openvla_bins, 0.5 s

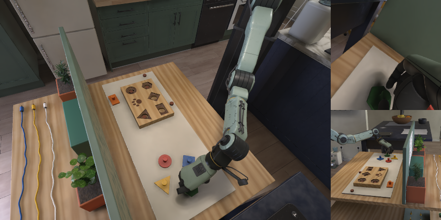R 102 308 677, -5 62 79, -92 28 -28, 15, tips 22 32 129, 23 81 131, 8 52 89, -14 48 79. Base. Camera 748, 6 -62 -78

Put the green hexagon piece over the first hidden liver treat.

128 131 131 128 128 128 13 128 131 128 129 122 128 128 128 128 128 128 128 128 128 128
